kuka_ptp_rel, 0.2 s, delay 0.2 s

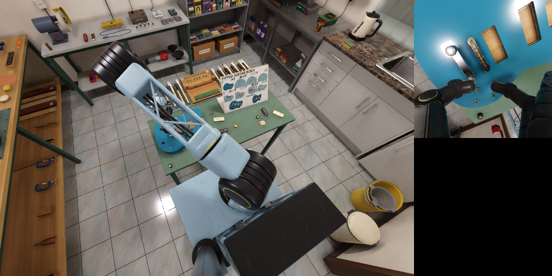R joints -27 66 -21 103 50 23 93, 659 91 99, -3 -5 -100, -55 -83 6, 30, tips 0 -27 158, 30 124 157, 0 26 160, -30 124 157. Torso joints 824. Camera -2 172 1117, 43 -23 -87, -47 -88 0

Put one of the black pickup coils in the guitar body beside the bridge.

PTP_REL {A1 7.57, A2 -1.51, A3 5.35, A4 2.59, A5 -8.31, A6 -5.01, A7 -15.92}
GRIP(65.5)
SET_thumb({thumb_x 0.0, thumb_y -7.6, thumb_z 10.4})
SET_middle({middle_x 0.0, middle_y 7.3, middle_z 10.5})
